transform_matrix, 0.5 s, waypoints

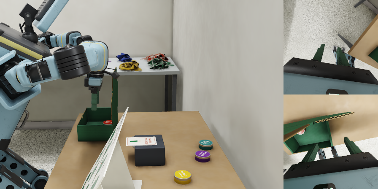R 366 -235 171, -8 -1 -100, -27 -96 3, 84. L 430 320 162, 7 -1 -100, -1 -100 1, 40. Base. Camera 162 -1507 582, 30 91 -28, 95 -31 -1
right matrix: 0.959 -0.271 -0.079 0.366 -0.272 -0.962 -0.007 -0.235 -0.075 0.028 -0.997 0.171; gripper: 0.084
left matrix: 0.997 -0.011 0.071 0.430 -0.011 -1.000 -0.006 0.320 0.071 0.005 -0.997 0.162; gripper: 0.040
base: 0.000 0.000 0.000

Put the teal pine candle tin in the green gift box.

right matrix: 0.936 -0.353 -0.021 0.373 -0.353 -0.936 -0.015 -0.354 -0.014 0.021 -1.000 0.174
left matrix: 0.997 -0.011 0.070 0.431 -0.011 -1.000 -0.005 0.320 0.070 0.004 -0.998 0.162
base: 0.001 -0.001 -0.001
